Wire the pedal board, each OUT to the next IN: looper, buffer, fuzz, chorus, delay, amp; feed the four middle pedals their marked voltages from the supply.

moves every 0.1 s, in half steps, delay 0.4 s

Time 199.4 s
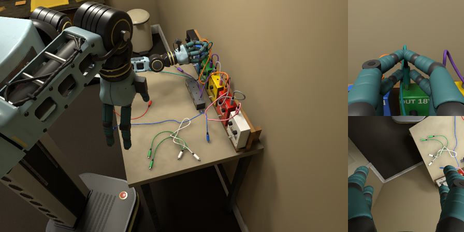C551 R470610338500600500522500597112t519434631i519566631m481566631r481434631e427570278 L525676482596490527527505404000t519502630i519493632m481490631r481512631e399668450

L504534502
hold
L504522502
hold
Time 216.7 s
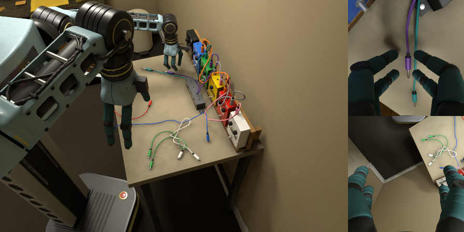C551 R471611339500600500522500597112t519434631i519566631m481566631r481434631e426570277 L490707495504600498459500409023t518519631i519480631m481481631r481519631e414636483

L497548492502492502500
L497552494502494502500
L496544496
L498532498
L498518498
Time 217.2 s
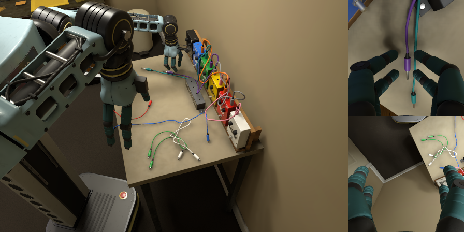C551 R470611339500600500522500597112t519434631i519566631m481566631r481434631e426570277 L490711495503600498461500408023t518519631i519480631m481481631r481520631e415638482

hold
hold
Lt500495500i500505500m500504500r500496500
hold
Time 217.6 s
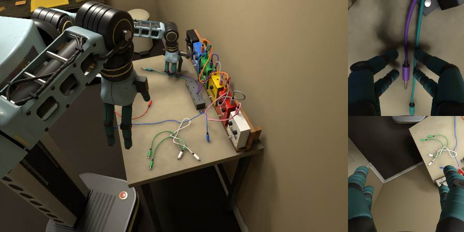C551 R471611339500600500522500597112t519434631i519566631m481566631r481434631e426570277 L490718494502600499463500407023t518519631i519480631m481481631r481520631e416640480

Lt500495500i500505500
Lt500495500i500505500m500504500r500496500
Lt500495500i500505500m500504500
Lt500495500i500505500m500504500r500496500
